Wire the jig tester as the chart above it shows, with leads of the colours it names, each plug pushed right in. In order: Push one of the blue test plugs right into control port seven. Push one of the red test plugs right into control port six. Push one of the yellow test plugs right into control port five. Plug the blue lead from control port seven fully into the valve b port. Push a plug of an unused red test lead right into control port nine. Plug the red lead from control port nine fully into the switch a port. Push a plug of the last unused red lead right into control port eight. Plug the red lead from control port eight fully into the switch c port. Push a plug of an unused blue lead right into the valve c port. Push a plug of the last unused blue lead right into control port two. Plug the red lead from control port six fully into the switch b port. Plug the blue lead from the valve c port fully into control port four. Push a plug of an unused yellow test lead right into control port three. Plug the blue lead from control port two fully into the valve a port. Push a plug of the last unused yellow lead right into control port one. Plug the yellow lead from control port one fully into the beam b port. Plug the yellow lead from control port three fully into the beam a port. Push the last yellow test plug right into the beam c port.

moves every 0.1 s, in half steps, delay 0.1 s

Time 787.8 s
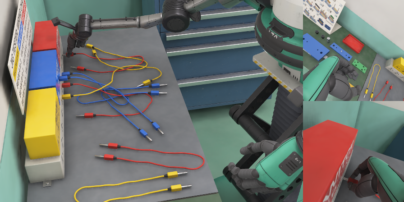C539 R409721610461592497491500600000t515538624i516561626m507545563r490543556l478542551e515665574 L538654395454557568558461572025t515474624i521433626m504433625r488432622l473431609e657606394

R500500502500496500500t503510497i502489497m500501499
R501502504500490500500t502508498i501491498
R497502503i501491497
R492500500500496500500
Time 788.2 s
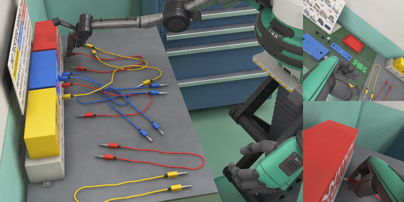C539 R409721610462592496488500599001t515537624i516561626m507545562r490543556l478542551e516666575 L538654395454557568558461572025t515474624i521433626m504433625r488432622l473431609e657606394

R489500498t503511496i502489496
R487502497t504513496i502487496
Rt504515494i502485495
R493500498t505517494i503484495
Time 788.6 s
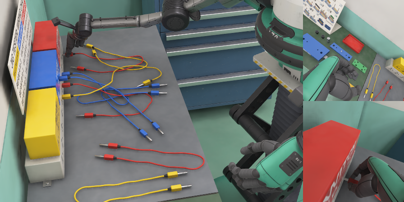C539 R408721611462592495486500599001t514537624i515561625m507546562r490543556l478542551e514664574 L538654395454557568558461572025t515474624i521433626m504433625r488432622l473431609e658606394

Rt505519493i503482494
Rt505519493i503481493
hold
Rt503511497i502489497
R500502498t500501500i500499500
